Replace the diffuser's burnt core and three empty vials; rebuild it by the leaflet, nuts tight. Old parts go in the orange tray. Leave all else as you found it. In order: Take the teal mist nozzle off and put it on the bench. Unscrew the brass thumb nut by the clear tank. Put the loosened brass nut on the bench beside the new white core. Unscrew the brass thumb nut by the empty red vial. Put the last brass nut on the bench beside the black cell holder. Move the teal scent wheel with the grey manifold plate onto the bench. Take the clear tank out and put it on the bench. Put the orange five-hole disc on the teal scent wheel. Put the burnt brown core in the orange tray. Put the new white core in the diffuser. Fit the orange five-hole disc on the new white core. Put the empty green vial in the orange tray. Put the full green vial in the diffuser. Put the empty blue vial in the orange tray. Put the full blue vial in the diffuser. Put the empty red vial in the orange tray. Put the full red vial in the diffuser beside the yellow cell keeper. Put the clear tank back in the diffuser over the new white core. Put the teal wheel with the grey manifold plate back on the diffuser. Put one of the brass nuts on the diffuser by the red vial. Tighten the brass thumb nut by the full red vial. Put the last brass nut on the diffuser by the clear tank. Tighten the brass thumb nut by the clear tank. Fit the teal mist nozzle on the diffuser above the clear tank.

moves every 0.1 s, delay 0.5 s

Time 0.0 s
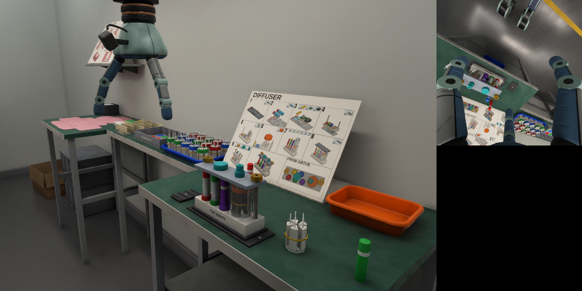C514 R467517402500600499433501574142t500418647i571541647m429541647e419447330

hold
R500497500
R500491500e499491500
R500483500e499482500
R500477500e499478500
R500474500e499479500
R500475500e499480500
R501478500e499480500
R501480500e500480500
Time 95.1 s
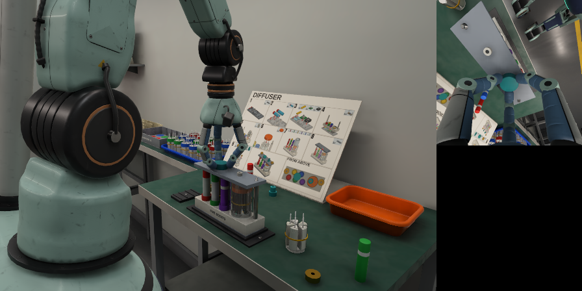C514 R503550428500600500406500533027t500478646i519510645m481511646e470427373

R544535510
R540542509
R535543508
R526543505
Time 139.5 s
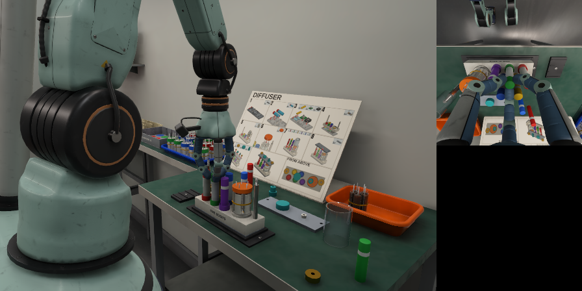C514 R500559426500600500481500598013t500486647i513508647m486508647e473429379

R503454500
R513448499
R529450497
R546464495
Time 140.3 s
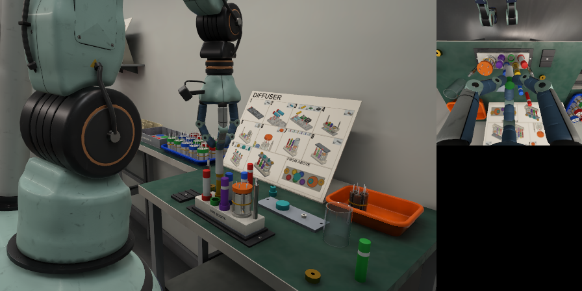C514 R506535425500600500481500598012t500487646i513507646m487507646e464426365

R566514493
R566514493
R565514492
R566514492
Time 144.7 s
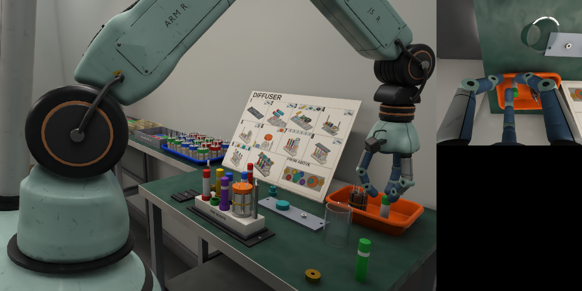C514 R583560399501600500479500598024t500480646i517510647m483510646e513448382

R487514482
R497515495
R500508499
hold
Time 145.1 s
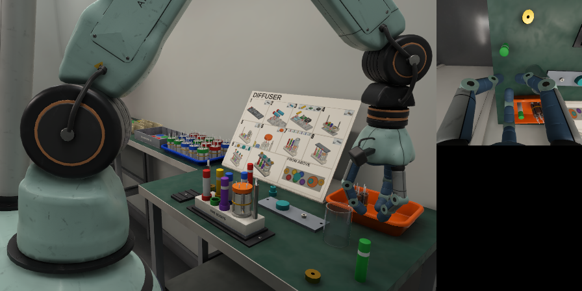C514 R567558377501600501479499598024t500480646i517510647m483510646e502438374

hold
hold
R500506500
R499512500
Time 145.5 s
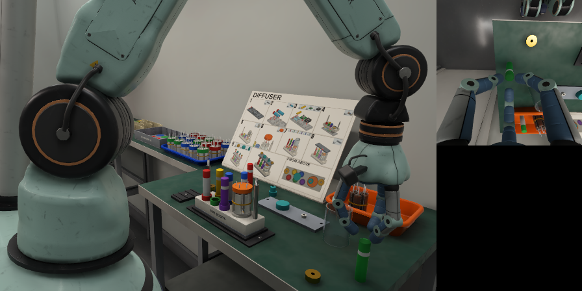C514 R564563372500600500479500598024t500480646i517510647m483510646e503439373

R499513501
R500510501
R500506500
hold
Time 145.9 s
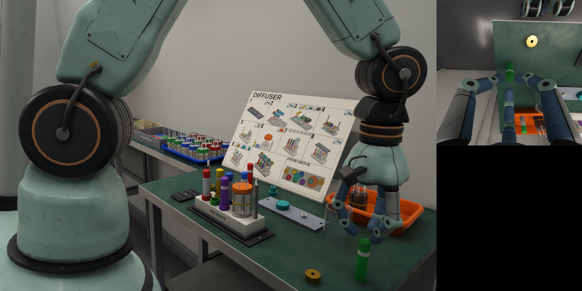C514 R564564372500600500479500598024t500480646i517510647m483510646e503439373

hold
hold
Rt500505500i495497500m504498500
hold
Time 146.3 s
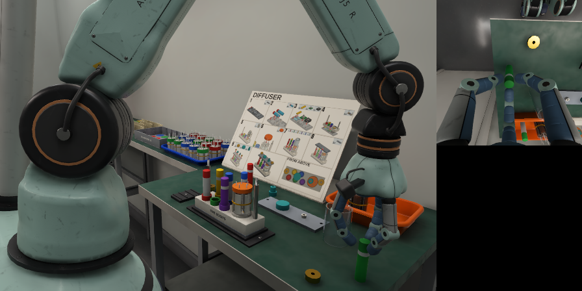C514 R564568372500600500479500598024t500480646i517510647m483510646e506441373

Rt500505500m504498500
Rt500505500i495497500m504498500
Rt500502499i497498498m503499498
Rt500505497i492495495m508496496
Rt500509495i487492492m513493493
Rt500510495i486492492m513492493
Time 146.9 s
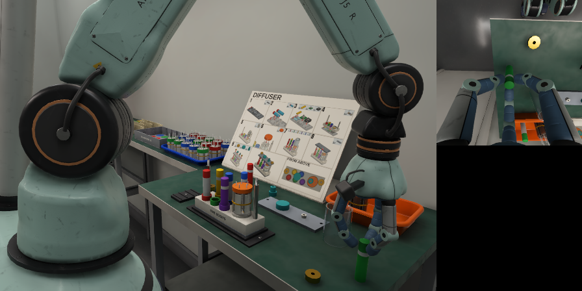C514 R564568372500600500479500598016t500484647i514508647m485508647e506441373

R499494501
R497484502
R486477508i487493493m513493493
R469475517500501500500
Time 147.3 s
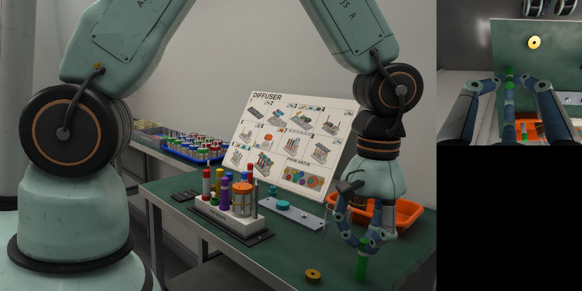C514 R564568372500600500479500598013t500486646i512507646m487508646e506441373

R456473524
R450472527
R449473528
R449473528
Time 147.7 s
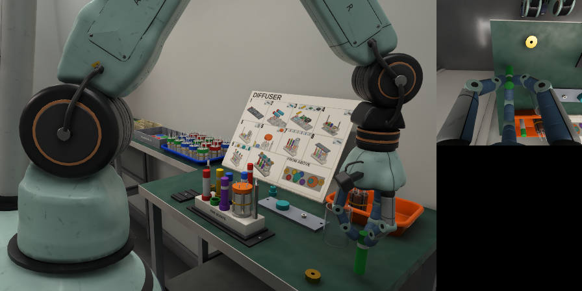C514 R561563374500600500479500598012t500486646i512507646m487507646e501437373

R448473528
R448473529
R450475533501501502500
R454479539
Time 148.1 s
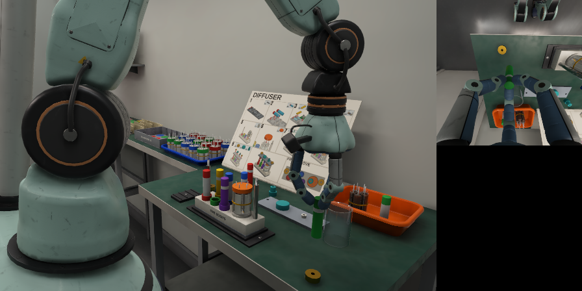C514 R541551385501600500480501598012t500486646i512507646m487507646e478429373

R459486547
R465492554
R473502553
R480514545
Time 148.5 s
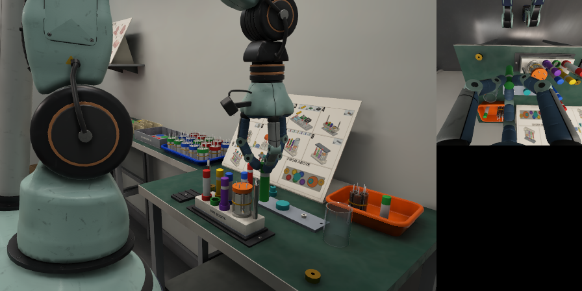C514 R518539397502600500481501598012t500486646i512507646m487507646e456425364

R487526531
R494537514
R498538503
R500530500
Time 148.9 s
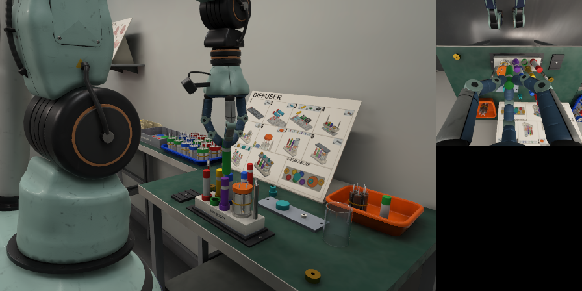C514 R503536418502600499481501598012t500486646i512507646m487507646e460425360

R500518500
R500508500
hold
hold
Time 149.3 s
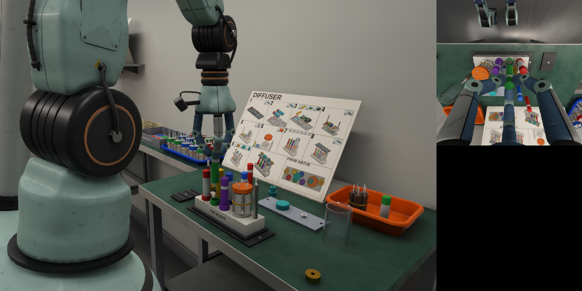C514 R500549426500600499481501598012t500486646i512507646m487507646e468427372

hold
R500501500
R499503500499501499500
R499504500t500510495i487494493m512492493
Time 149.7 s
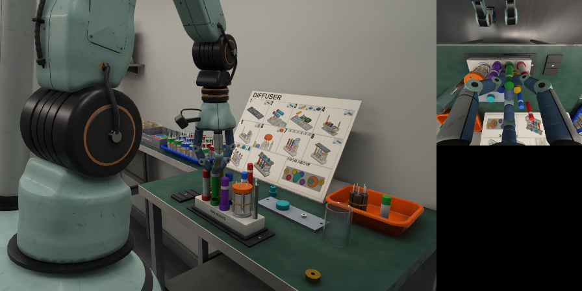C514 R500554426500600500481500598012t500486646i512507646m487507646e471428375

R500505500
R500505500
R500505500
R500505500
R500505500
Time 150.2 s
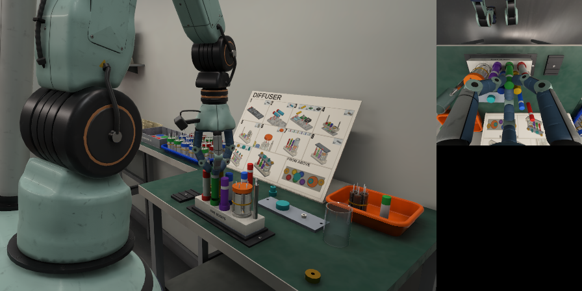C514 R500555426501600499482501598012t500486646i512507646m487507646e471428376

R500505500
R500505500
R500503500
R500500500
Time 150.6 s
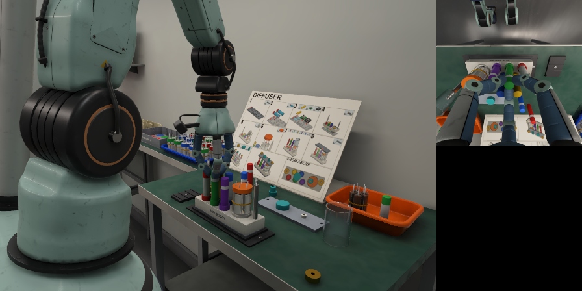C514 R500558426501600499482501598012t500486646i512507646m487507646e472428378

hold
hold
hold
hold
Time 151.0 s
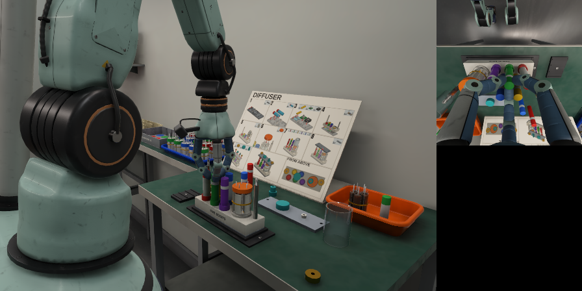C514 R500559426501600499482501598013t500486646i512507646m487507646e473429379

hold
Rt500509496i489494494m512493493
Rt500504498i495497497m506497497
R500500500t500499500i501500500m499500500
Rt500497500i502501500m498501500
Rt500496500i503502500m497502500
hold
Ri502502500
Rt500499500i502501500
hold
R500493500t500499500
R500484500
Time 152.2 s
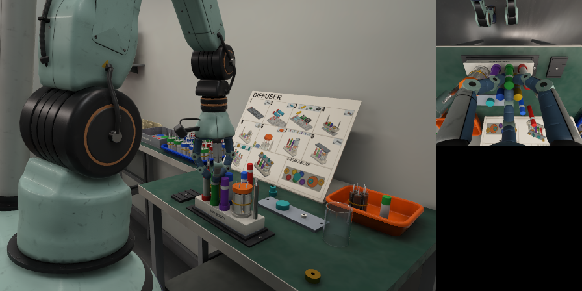C514 R500559426501600499482501598020t500482646i515509646m483509646e473429379

R504481501500513500500i501500500m500501500
R509483501500530500500
R512487502500541501500
R512491502501545501500
R512496501501546500500
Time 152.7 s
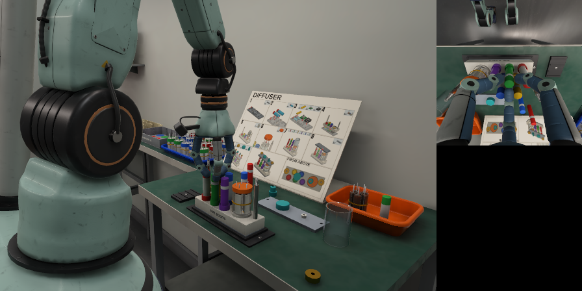C514 R500556426501600499482501598022t500481646i517510646m483509646e471428376

R513499502500545500500
R510506501500533501500
R504513501500516500500
R501512500
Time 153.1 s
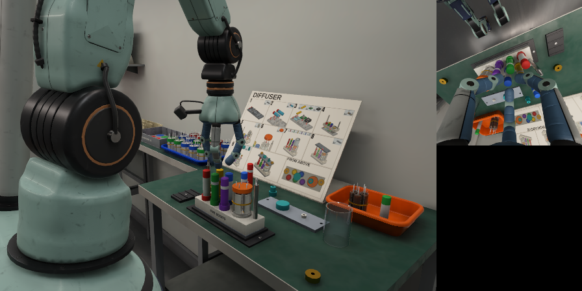C514 R504550427500600500536500593023t500480646i517510646m483510646e470427374

hold
hold
R500505500
R500511500
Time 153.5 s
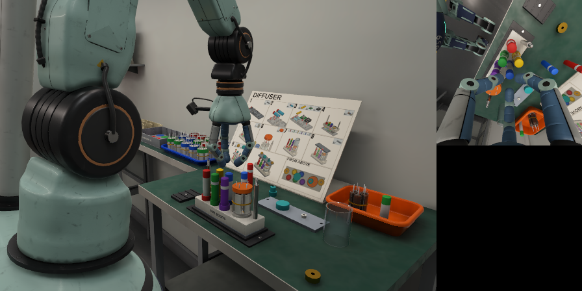C514 R508552427500600500576500565023t500480646i517510646m483510646e473428377

R500512500
R500510499
R500505500
hold
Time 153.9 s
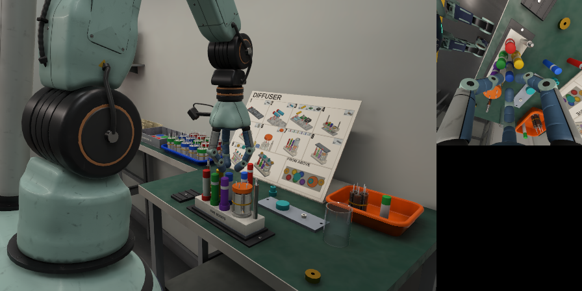C514 R508555427500600500576500565023t500480646i517510646m483510646e474429379

R500500500
hold
Rt500504500i496498500m504497500
hold
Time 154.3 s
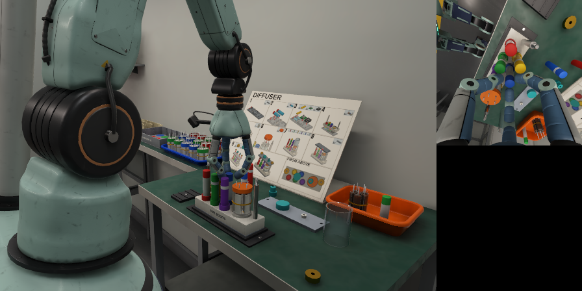C514 R508559427500600500576500565023t500480646i517510646m483510646e476430381

Rt500504500i496498500
Rt500504500i496498500m504498500
Rt500502500i499500500m501500500
Rt500503498i495497497m505497497
Rt500506496i490494494m510494494
Rt500509495i486492492m514492492
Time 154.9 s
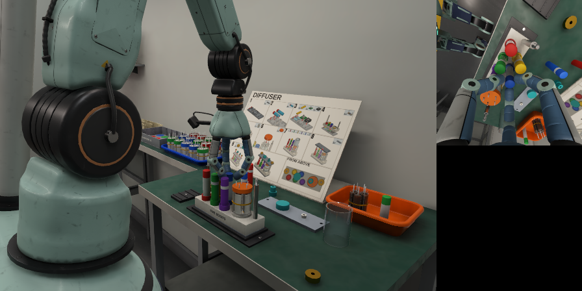C514 R508559427500600500576500565017t500484646i515508646m486508647e476430381

R500498500i487493493
R500489500
R504481500m512493493
R524481501
R545486501
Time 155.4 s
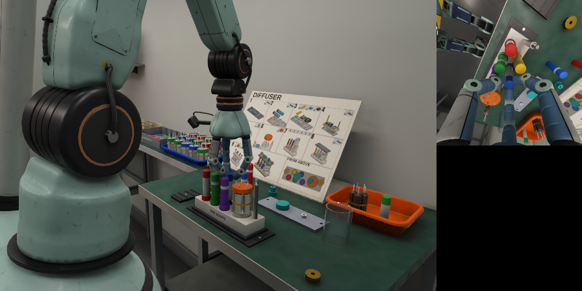C514 R508559427500600500576500565013t500485646i513507646m487507646e476430381

R559490501
R563492501500500500500
R564493501
R565494501
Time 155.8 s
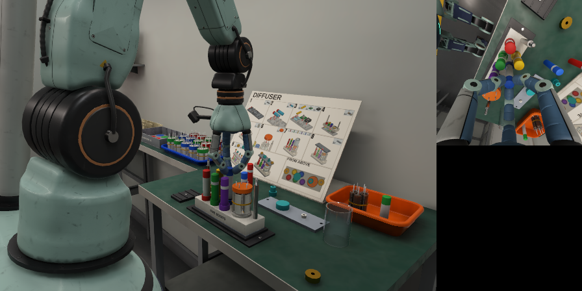C514 R510553427500600500576500565012t500485645i513507646m488507646e474429379

R566494501500499499500
R565494501
R565493501
R566494501
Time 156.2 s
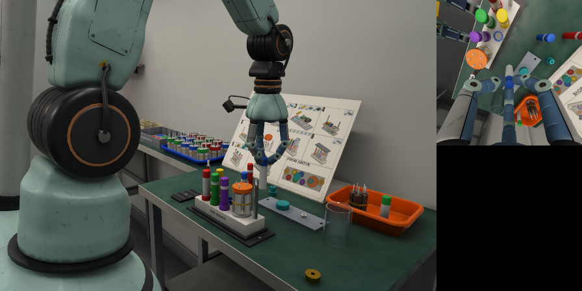C514 R535549428499600500576501565012t500485645i513507646m488506646e485433385

R566494501
R565495501500499499500
R560497501
R553502501
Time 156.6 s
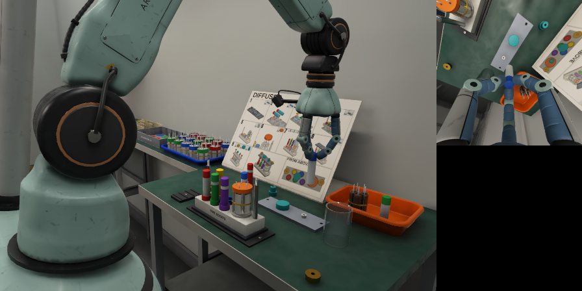C514 R563546429499600500575501566012t500485645i513507646m488506646e501442390

R534511501
R515517501
R504511501
hold
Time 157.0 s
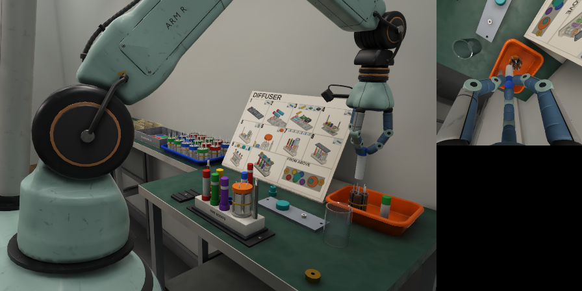C514 R591543429499600500575501567012t500485645i513507646m488506646e519458394

R500500500500500499500
Rt500509496i488492493m513494493
R499502500
R500509500
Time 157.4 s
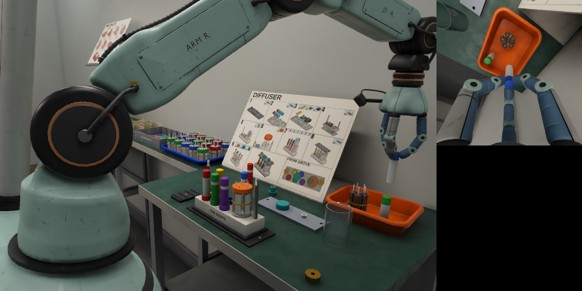C514 R604547429499600500575501567012t500485645i513507646m488506646e526468395

R501518500
R501528500
R501534500
R500533500
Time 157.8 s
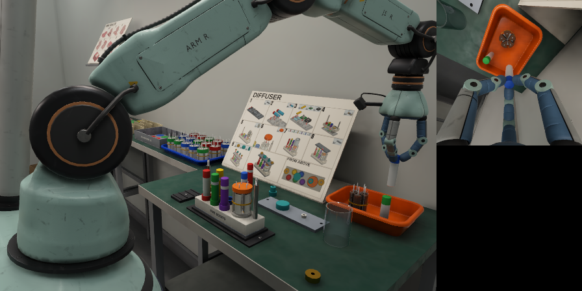C514 R604548429500600500575500567012t500485646i513507646m488507646e526467395

R501526500
R500517500
R500510500
hold
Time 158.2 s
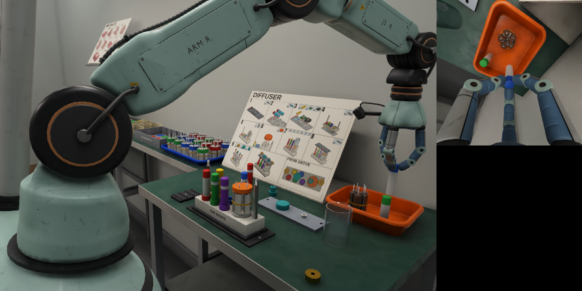C514 R604557429500600500575500567012t500485646i513507646m488507646e528471396

hold
hold
Rt500505498i494496497m506497497
Rt500499500i499500500m501500500
